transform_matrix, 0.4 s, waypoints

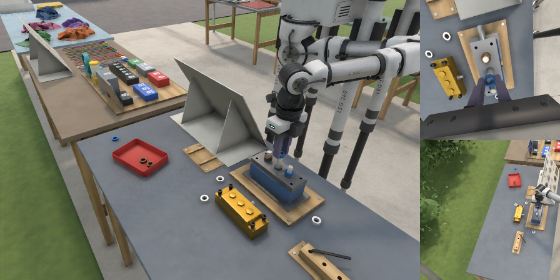R 499 203 148, 0 0 -100, -100 0 0, 24. Base. Camera 1037 599 639, -48 -66 -58, -81 58 0
matrix: -0.004 -1.000 -0.002 0.499 -1.000 0.004 -0.003 0.203 0.003 0.002 -1.000 0.148; gripper: 0.024
base: 0.000 0.000 0.000

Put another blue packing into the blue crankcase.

matrix: -0.003 -1.000 -0.002 0.499 -1.000 0.003 0.001 0.204 -0.001 0.002 -1.000 0.141; gripper: 0.018
